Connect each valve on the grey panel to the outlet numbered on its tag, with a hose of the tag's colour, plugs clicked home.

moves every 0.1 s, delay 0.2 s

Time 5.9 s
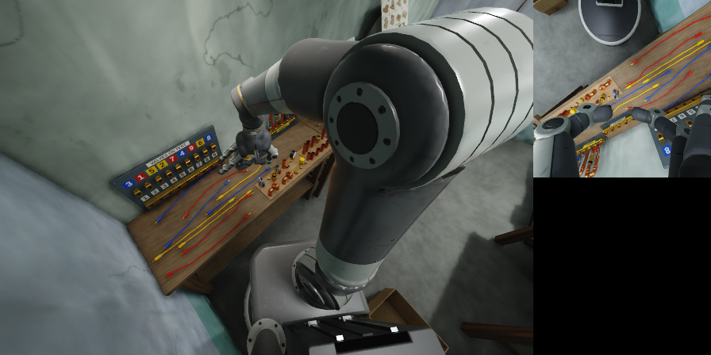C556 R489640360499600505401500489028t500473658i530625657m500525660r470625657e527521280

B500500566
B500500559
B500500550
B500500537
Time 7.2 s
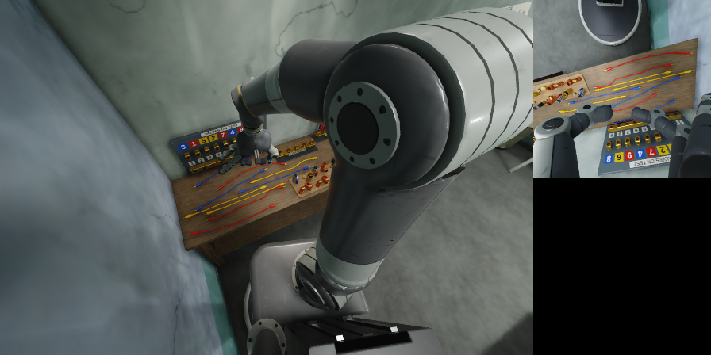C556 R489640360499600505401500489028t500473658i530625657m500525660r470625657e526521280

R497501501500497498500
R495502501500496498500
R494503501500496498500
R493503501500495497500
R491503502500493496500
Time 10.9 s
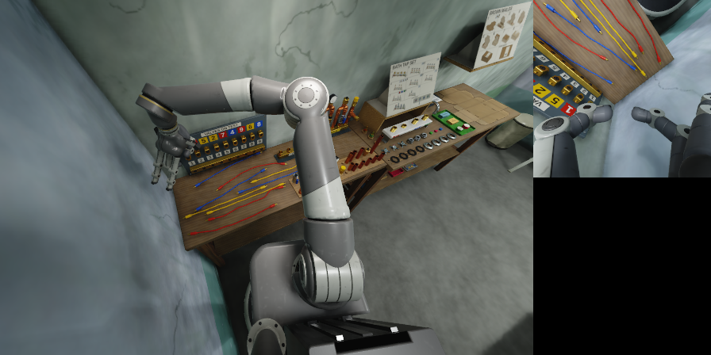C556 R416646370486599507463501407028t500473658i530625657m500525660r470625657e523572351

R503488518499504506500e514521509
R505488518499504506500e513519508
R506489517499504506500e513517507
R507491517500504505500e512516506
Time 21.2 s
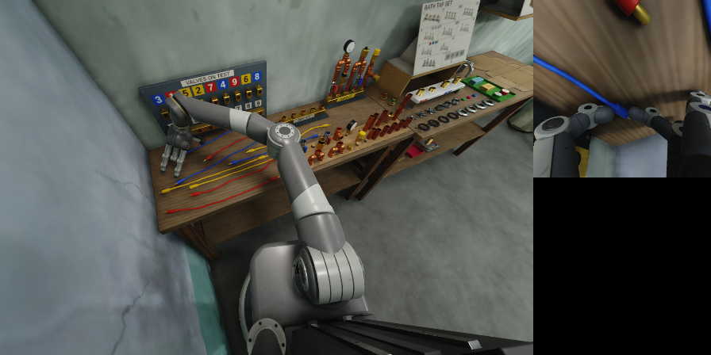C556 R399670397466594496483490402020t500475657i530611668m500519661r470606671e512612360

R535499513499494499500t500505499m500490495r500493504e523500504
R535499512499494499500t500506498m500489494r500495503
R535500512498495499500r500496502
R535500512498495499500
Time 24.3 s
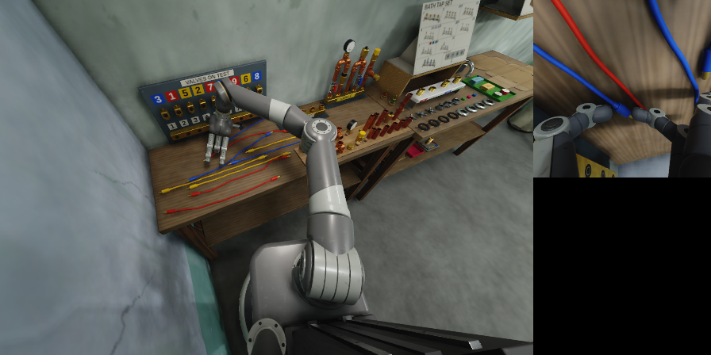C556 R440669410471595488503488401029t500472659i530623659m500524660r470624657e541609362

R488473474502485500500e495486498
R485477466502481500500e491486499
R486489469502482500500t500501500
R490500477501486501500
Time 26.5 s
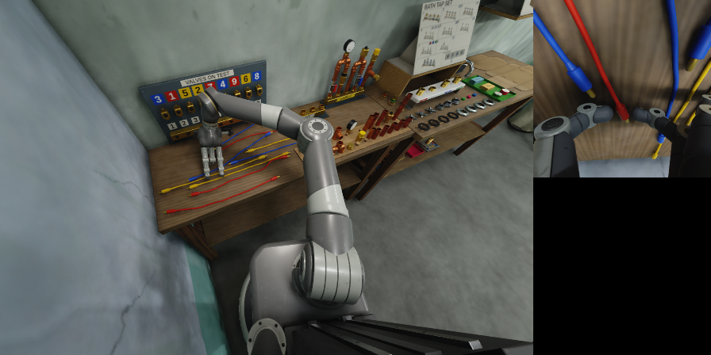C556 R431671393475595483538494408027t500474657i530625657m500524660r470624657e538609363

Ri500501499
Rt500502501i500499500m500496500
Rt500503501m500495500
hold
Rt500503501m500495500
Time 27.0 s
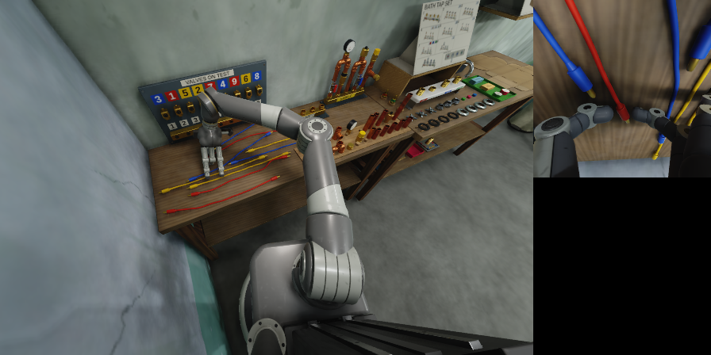C556 R431671393475595483538494408026t500475657i530625656m500524660r470624657e538609363

Rm500495500
Rt500502501m500495500
Rt500503501m500495500
Rm500495500
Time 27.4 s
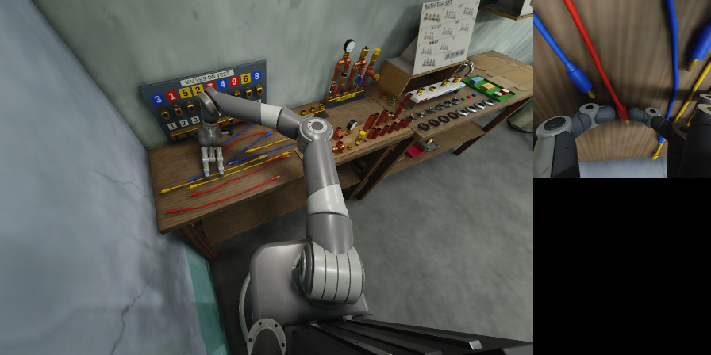C556 R431671393475595483538493408017t500477657i530624657m500518660r470624657e537609363

Rt500501500m500497498
Rt500506498i500497502m500489494r500497502
Rt500511496i500494506m500482489r500493506
Rt500512495i500490509m500480488r500493506
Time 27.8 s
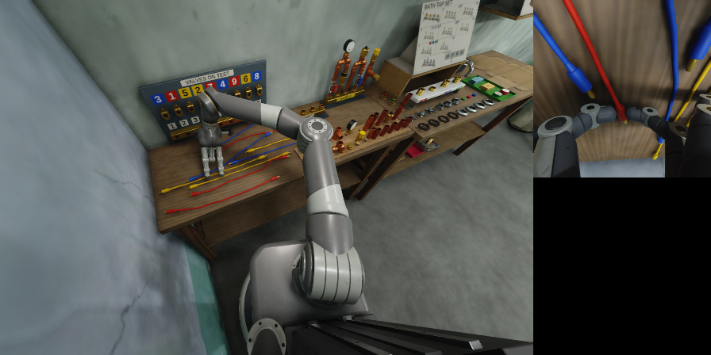C556 R431671393475595483538493408012t500479657i530624657m500514660r470624657e537609363

Ri500488509r500492506
Rt500511496i500490508m500480488r500492506
Ri500491507r500492506
Ri500493506r500492505
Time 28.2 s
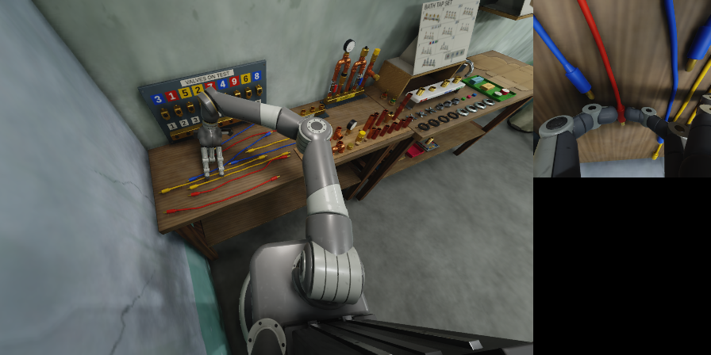C556 R431671393476595482538492408008t500481655i530624657m500513660r470617664e537609363

hold
hold
Rm500479487r500494503
Rt500511495r500493504
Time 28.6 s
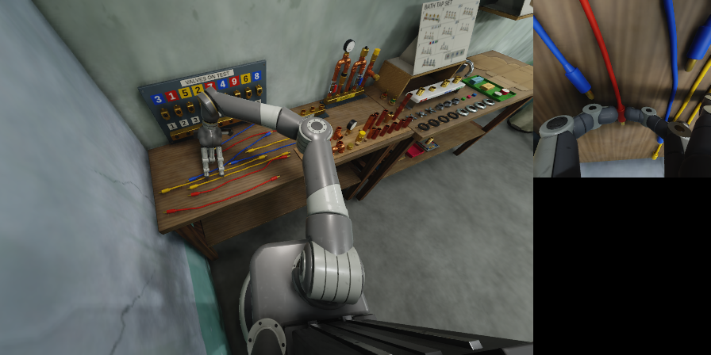C556 R431671393476595482538492408007t500482656i530625657m500513660r470606671e537609363

R500505500
R500502500r500494503
R500497501
R499488501
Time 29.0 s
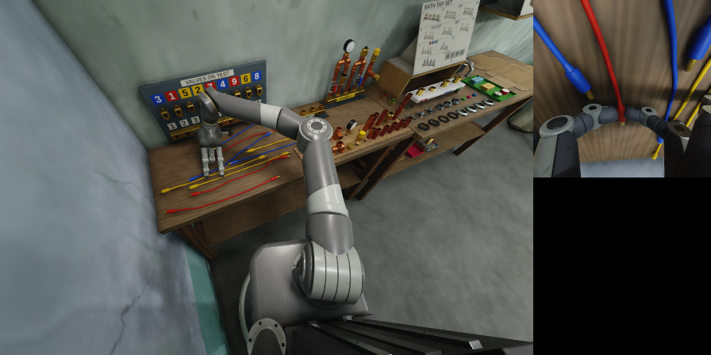C556 R431671393476595482538492408007t500482656i530624657m500513660r470602673e537609362

R499481500i500492506r500496502
R500485499t500510496i500492506m500481488r500497501
R501494500t500507498i500492506m500486492r500496501
Rt500505499i500492505m500489494r500497501
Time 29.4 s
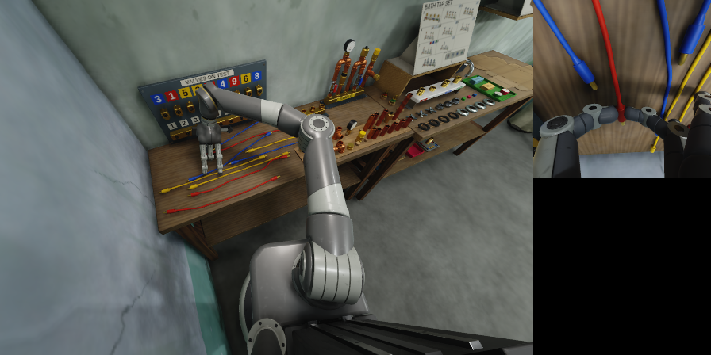C556 R431665393475595484538494408007t500482656i530616664m500513660r470597676e538606362

Ri500492505
Ri500492505
R500497500500501501500i500492505m500489494r500501500
R499480499499504502500e502496500
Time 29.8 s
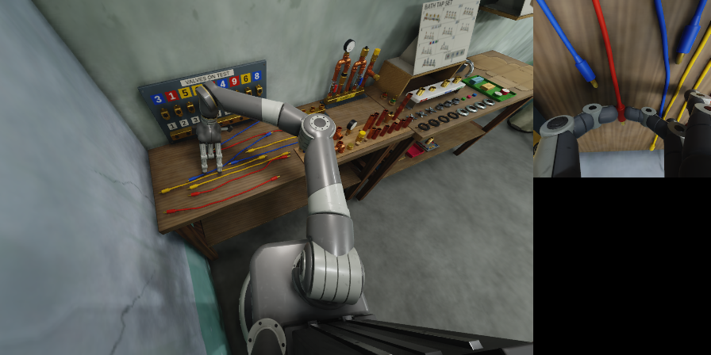C556 R431665393474595484538495408008t500481657i530606670m500513661r470593677e538605362

R499462498499508502500e505488498
R499451497498513504500e510484497
R499448495497516506500t500506497m500488493e516486496
R499448495497518507500t500508496m500486492e517488496
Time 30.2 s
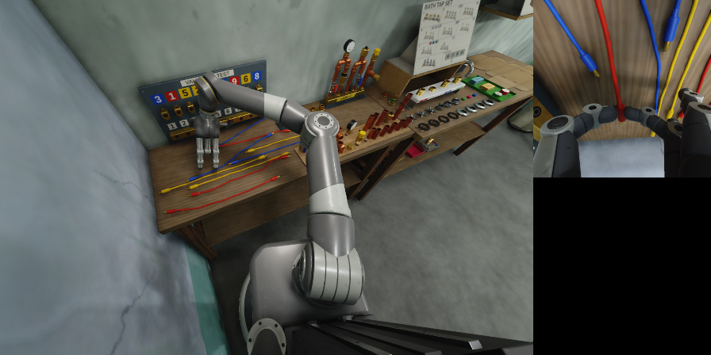C556 R431653392470594485530494405008t500481657i530600675m500513661r470594677e540602361

R498448495498519507500t500509496m500484491e515488496
R497448495499519507500t500510495m500482490e515488495
R498448494499519508500t500511494m500480488e513486495
R498448494499518508500t500512493m500479486e512485494
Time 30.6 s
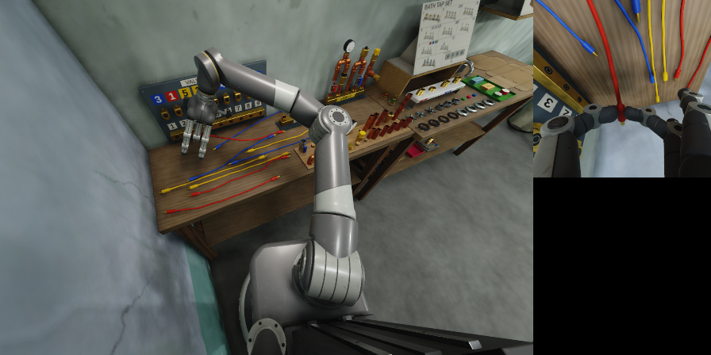C556 R430630390457590493502493400007t500482657i530600675m500513661r470594677e546596360

R498448495500518507500e508484494
R498449494500519507500t500513494m500478486e507482493
R498449494501519508500e506479492
R498448495502519508500e503477491
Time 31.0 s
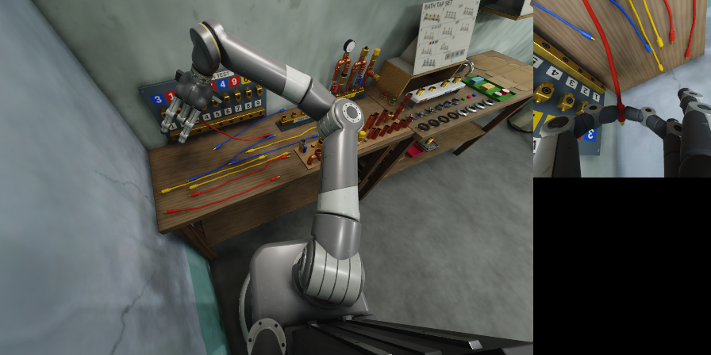C556 R429607388447585506474491404007t500482657i530600675m500512661r470594677e551589357

R498448495502519507500e500475490
R497449493503519507500e497471488
R498450491503519506500e496468485
R500453485503519505500e495465482
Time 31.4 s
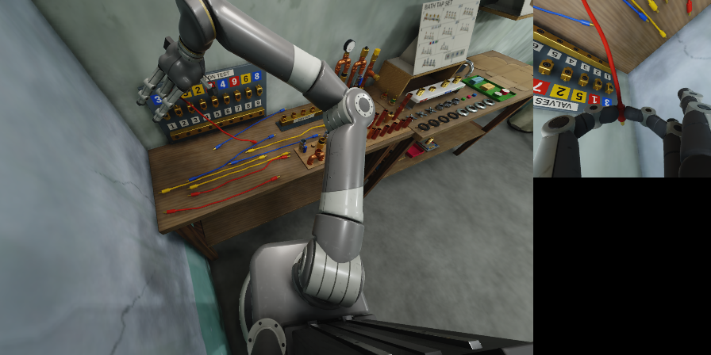C556 R428583386442578525448489415006t500483657i530600675m500512661r470594677e553579353

R501458477502519504500e494462478
R503464467501520502500e493460474
R506471460501520500500e491459470
R506480455501520499500e491461468
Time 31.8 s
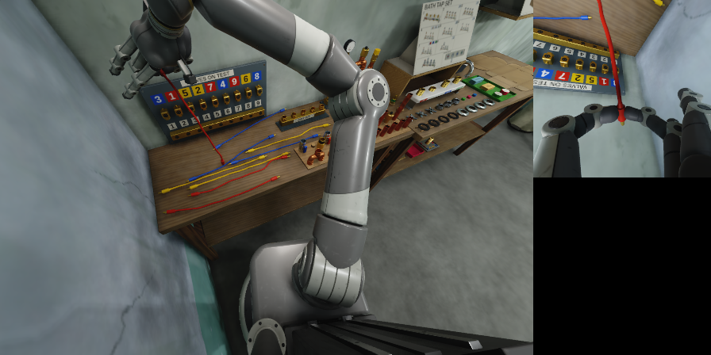C556 R428563378448573544426487434006t500483657i530600675m500512661r470594677e550563345

R507488452500520500500e490464466
R507497450500520500500e489467466
R508502449500520499500e486469465
R507505449499519499500e484472465
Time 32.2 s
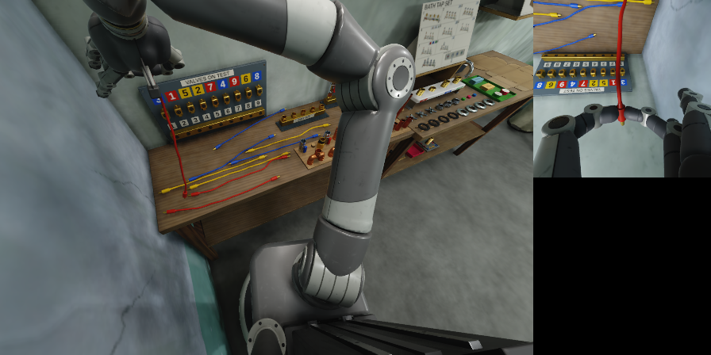C556 R431556358464572559409487460006t500483657i530600675m500512661r470594677e547546331

R507508453499518499500e483476466
R505518465499514499500
R503530479499509500500
R501542493
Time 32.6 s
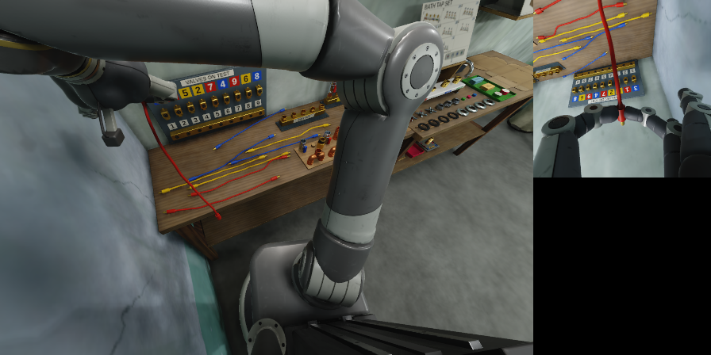C556 R435559337482572567402488487006t500483657i530600675m500512661r470594677e540534316

R500549500e497514523
R499552503499498499500e496518527
R498553503e495518526
R499552503499499500500e495518524
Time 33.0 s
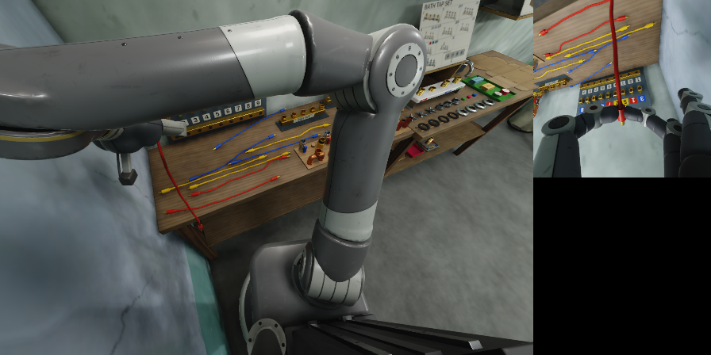C556 R435578334486572567401488492006t500483657i530600675m500512661r470594677e538536319

R499551502499499500500e494518523
R499551503498498500500
R499552503
R499552503e490520520
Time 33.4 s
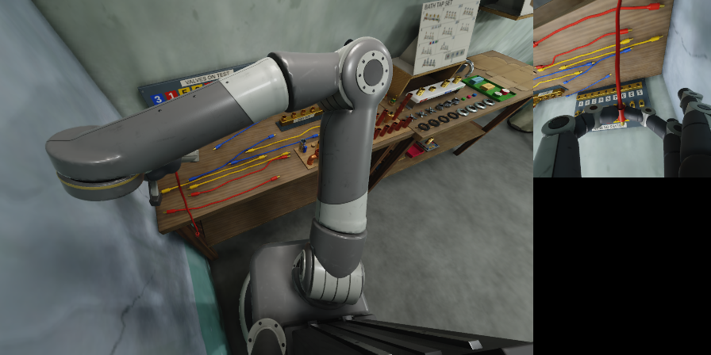C556 R434602335485573567401488490006t500483657i530600675m500512661r470594677e535543329

R498551503499498500500e489522520
R498550505498497501500e491523520
R496548509497497501500e494526521
R492544517495495502500e502533525
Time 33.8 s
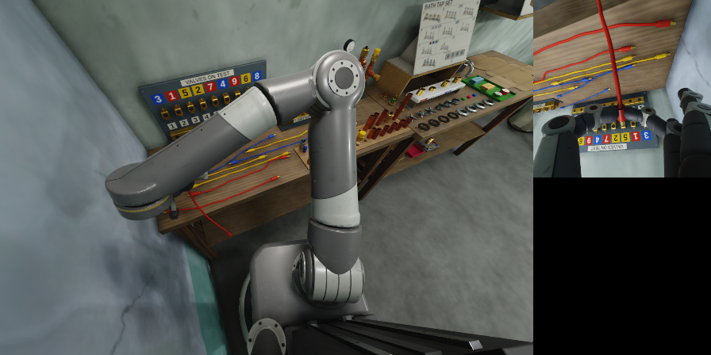C556 R433625337483574566401488488006t500483657i530600675m500512661r470594677e530552337

R487540525492493503500e513540528
R485533532490492503500e520543527
R482527537489491503500e522544524
R479517542490491502500e519540519
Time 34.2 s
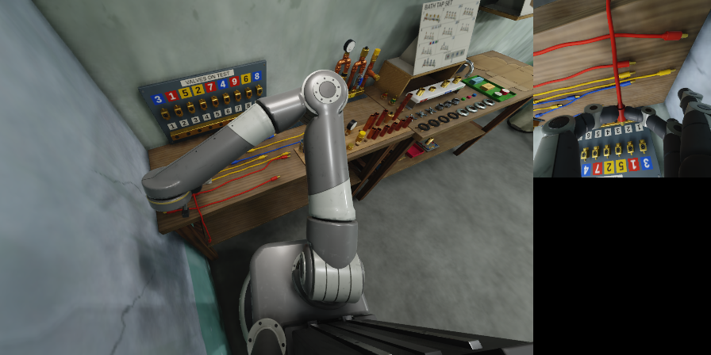C556 R429644345477579557403484482006t500483657i530600675m500513661r470594677e530566348

R477509546491491502500e513534514
R476504548491491502500e509532512
R475502549490491502500e502530510
R475502548488490502500e494530509
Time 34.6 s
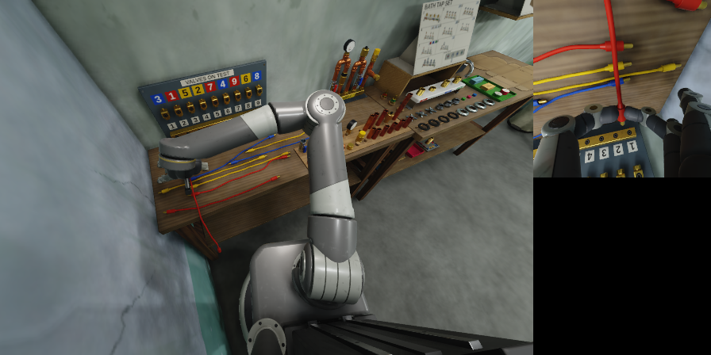C556 R419652363468586541406479472006t500483657i530600675m500513661r470594677e537583356

R475502547487490502500e487527507
R478504543488491502500e481523505
R481507536491493502500e479519503
R487507525495497501500e484513501
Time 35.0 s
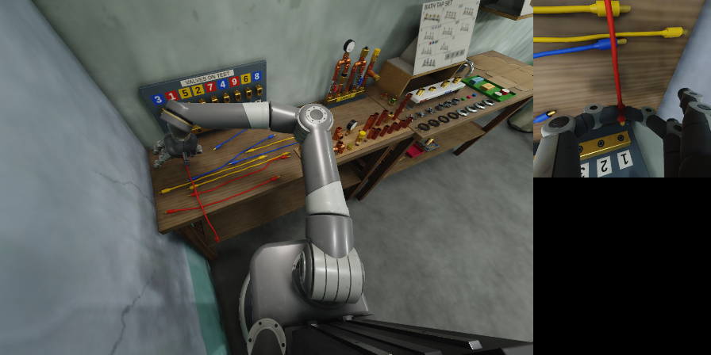C556 R408654383462591519412471463006t500483657i530600675m500513661r470594677e533595360

R493506515
Rt500511494i500499500m500480487
R500500501t500507496m500485491r500498500
R501499500501500501500t500505497i500498501m500488493
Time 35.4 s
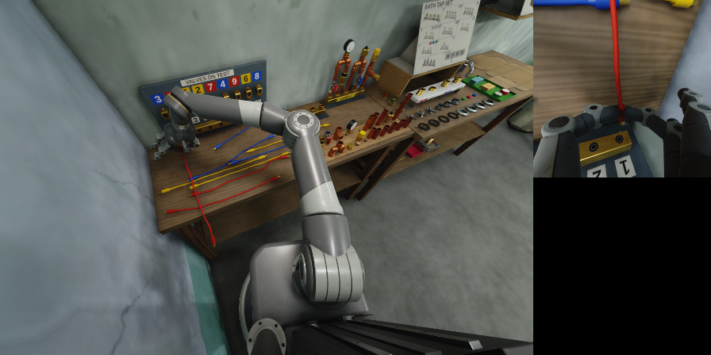C556 R403657393461592511414468462006t500483657i530600675m500513661r470594677e525601361

Ri500497501r500499500
Rr500501500
Rr500502500
hold
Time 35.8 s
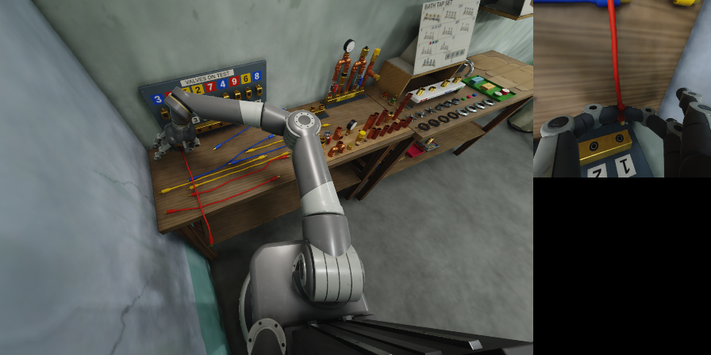C556 R403657393460591511414467461007t500482657i530596676m500512661r470592677e526601361

hold
hold
hold
hold
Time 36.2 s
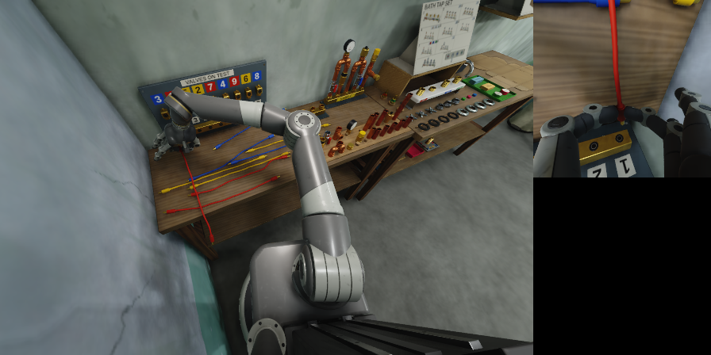C556 R403657393460591511414467461007t500482657i530595676m500512661r470594677e526601361

hold
hold
hold
R496500508498503499500
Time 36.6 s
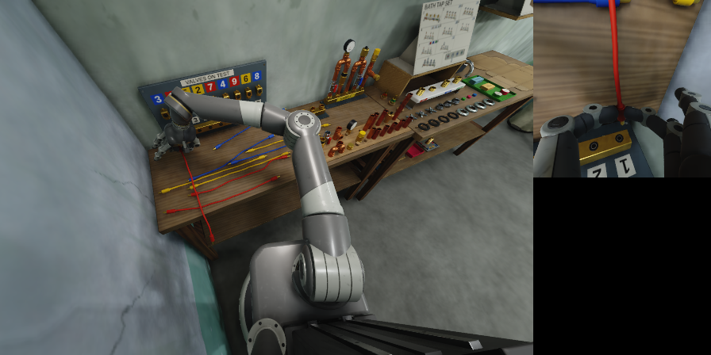C556 R403657393460591511414467461007t500482657i530595676m500512661r470594677e526601361

R493499515496505498500
R491500520495505498500
R490500521496505498500
R492500518
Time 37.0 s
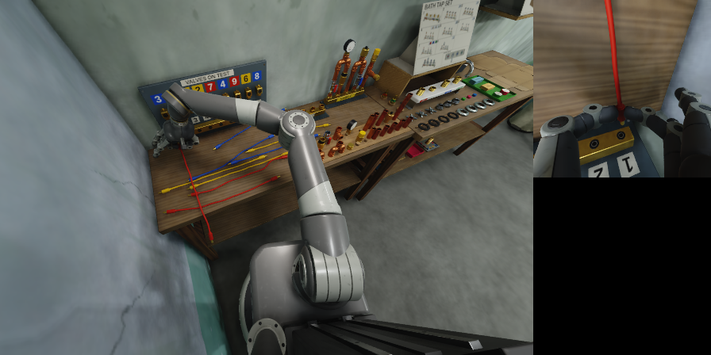C556 R401656397463592510412467467007t500482657i530595676m500512661r470594677e522601360

R494499513500501500500e487503498
R496500510501501501500i500499500e494504499
R496501509503501501500e497503500
R497500507504501501500
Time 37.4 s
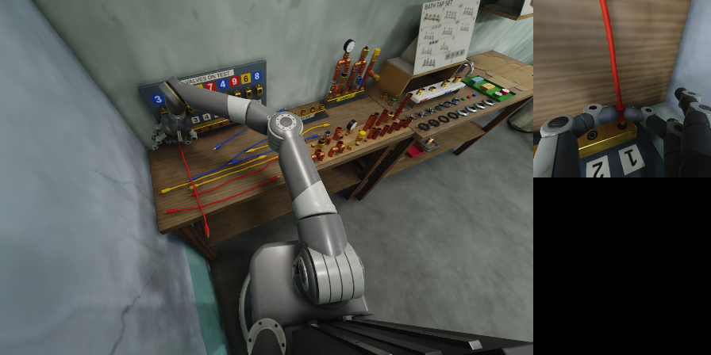C556 R398656405464593508410468471007t500482657i530595676m500512661r470594677e513601359

R497499506503501501500
R497499507502501501500t500508496m500487492r500500499
R497500507t500509496m500485491
Rt500510495m500483489
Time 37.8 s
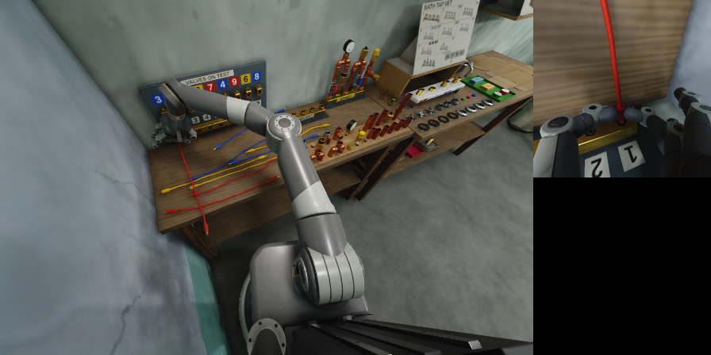C556 R396657407463592512410468471007t500482657i530594676m500512661r470594677e512602359

Rt500511494m500481488r500501500
Rt500512494m500479487
Rt500513493m500478486
hold
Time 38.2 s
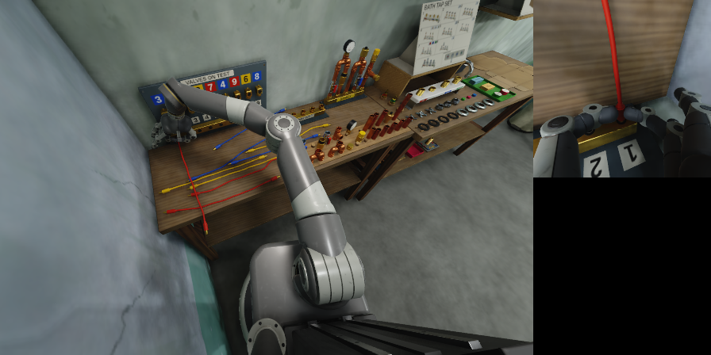C556 R396657408463592513410467472007t500482657i530594676m500512661r470595676e511602359

hold
R500500502t500510495m500483490
R500500501t500503498m500494497
R500502500503498503500t500499500m500501500
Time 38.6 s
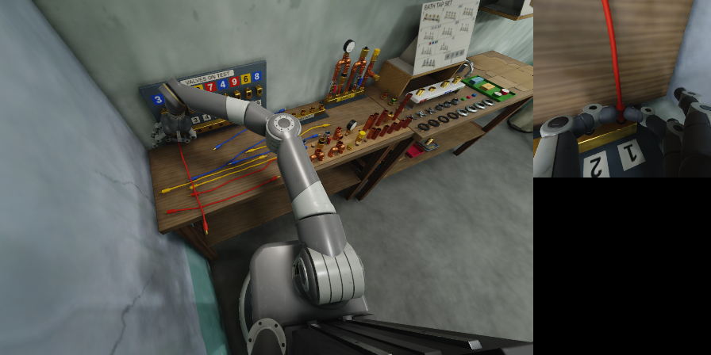C556 R396657408463592513410467471006t500482657i530594676m500512661r470595676e511602359

R501504499506497507500t500498500m500502500
R502505499507496509500t500497500m500503500
R502506498506496509500t500495500m500504499
R502504498504498506500t500496500m500503500
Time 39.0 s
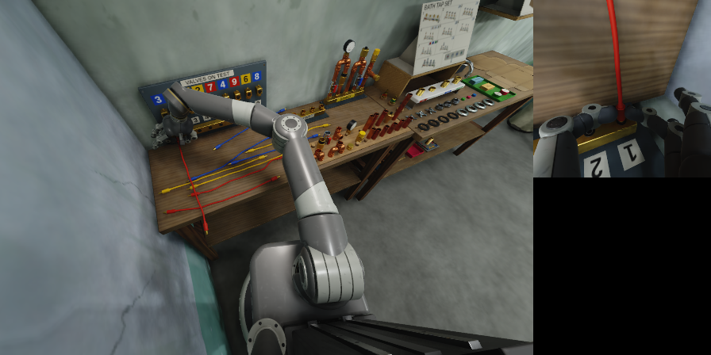C556 R396658408456588517413463467010t500481657i530594676m500514662r470595676e517604360

R500502498t500499500
R500501499t500502500m500501500
Ri500504498m500502500r500504498
Rt500505501i500530481m500494499r500530480
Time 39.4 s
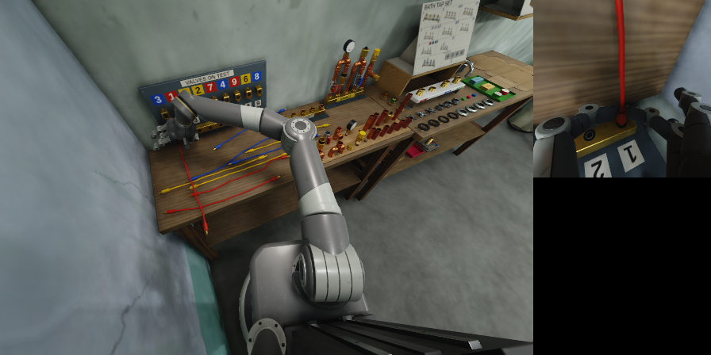C556 R396659407450584520417459463017t500477657i530594676m500518661r470595676e524608362

R500499500t500505501i500530481
Rm500499499
Rt500501499i500507494m500496497r500507494
Rt500505497i500498502m500488493r500497503
